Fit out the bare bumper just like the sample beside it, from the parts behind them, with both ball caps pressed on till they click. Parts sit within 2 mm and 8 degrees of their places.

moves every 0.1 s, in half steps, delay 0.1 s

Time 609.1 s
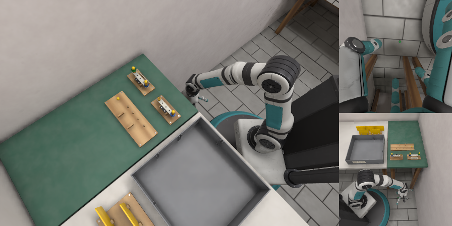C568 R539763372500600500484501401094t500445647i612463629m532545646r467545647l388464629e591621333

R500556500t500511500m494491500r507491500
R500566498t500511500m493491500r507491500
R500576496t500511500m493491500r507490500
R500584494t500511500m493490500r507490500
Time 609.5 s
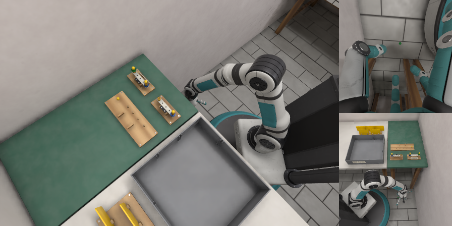C568 R538776372500600500484500401067t500459647i612463629m524534647r475534647l388464629e584627338

R498590490500502502500t500511500m493490500r507491500
R494592486500504502500t500511500m493490500r507491500
R493594480500506500500t500511500m493491500r507491500
R493594476500508500500t500505498i500500501m498496498r503496498
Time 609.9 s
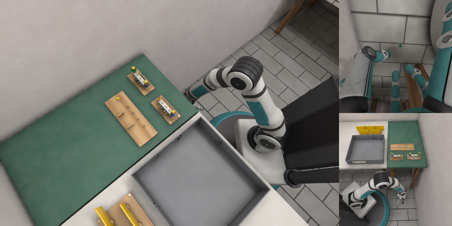C568 R538793370500600500482500402043t500471647i612463629m517524647r483524647l388464629e573638345

R493594474500508502500t500514493i496502504m492489494r508488494l504501504
R493594474502508502500t500502500i500501500m499498500r501498500l500499500
R493594474502506500500t500504499i499500500m497497499r502496499l501500501
R491594472500506500500t500512493i500499500m493491494r507491494l502501502
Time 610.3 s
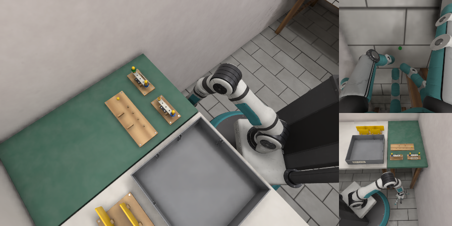C568 R536816364500600500476500403021t500482644i609465633m511515645r489515645l388463630e561654349

R491590472500508502500t500497501i504498496m502502501r499502501l499500499
R491584474500508502500t500501500i503499497m499498500r501498500l500501500
R491578476500506502500t500490506i504499496m505506505r496506505l498499498
R491570476500506502500t500499501i503500498m500501501r500500501l498499498
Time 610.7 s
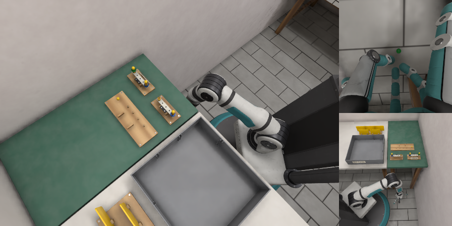C568 R534833359500600500472500404016t500484643i609464632m510513644r490513644l390464632e552671349

R493558478502506502500t500495503i503500498m502504502r497504502l496499496
R495544482502506500500i504499496l498499498
R496530488i502499498m502502501l498499498
R498518494i502499497
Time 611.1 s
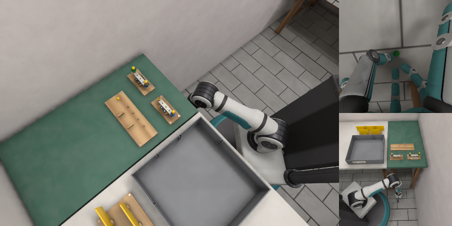C568 R532847354500600500467501405025t500480646i611464631m512517646r488517646l389464631e547683347

Rl499500499
R500500498
Ri504499496
Ri504499496l498499498
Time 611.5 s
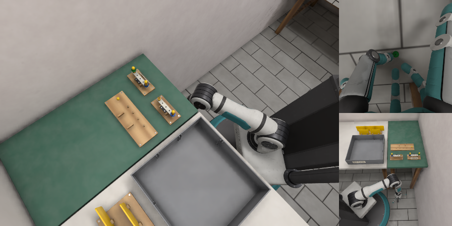C568 R532849353500600501467501406026t500479647i610464632m512517646r487517647l389464631e546686346

hold
Rl498499498
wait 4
R498500500
hold
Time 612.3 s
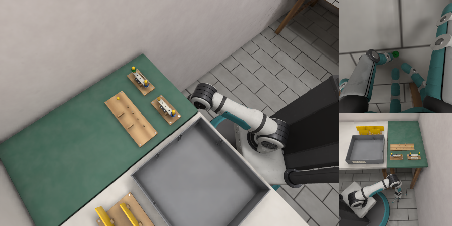C568 R532849353500600501467501405026t500479647i610464632m512517646r487517647l387463629e546686346

hold
hold
R500502500500506500500
R500506498500514500500
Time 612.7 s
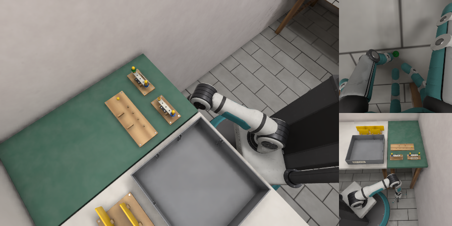C568 R532849353500600501467501406026t500479647i610464632m512517646r487517647l387463629e546686346

R500510498500524500500
R500514500500532502500
R500518500500538502500
R500518500500540500500
